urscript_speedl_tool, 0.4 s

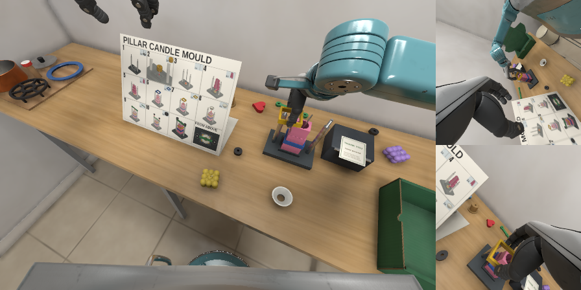R 185 316 322, 0 100 0, 31 0 95, 44, tips 15 17 124, 21 76 125, 4 76 125. L -141 101 310, 4 89 46, -99 0 10, 54, tips 15 -12 124, 21 -81 125, 4 -82 125. Base. Head 2 54. Camera 520, 0 81 58, 100 0 0

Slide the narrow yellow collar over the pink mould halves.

speedl(in_tool([-0.107, 0.100, 0.030, 0.01, 0.01, 0.21]), a=5) # right
rq_move(175) # right
set_thumb([0.000, 0.000, 0.000]) # right
set_index([0.000, 0.000, 0.000]) # right
set_middle([0.000, 0.000, 0.000]) # right
speedl(in_tool([0.000, 0.000, 0.000, 0.00, 0.00, 0.00]), a=5) # left
rq_move(113) # left
set_thumb([0.000, 0.000, 0.000]) # left
set_index([0.000, 0.000, 0.000]) # left
set_middle([0.000, 0.000, 0.000]) # left
set_base([0.000, 0.000, 0.000])
set_head([0.00, 0.00])
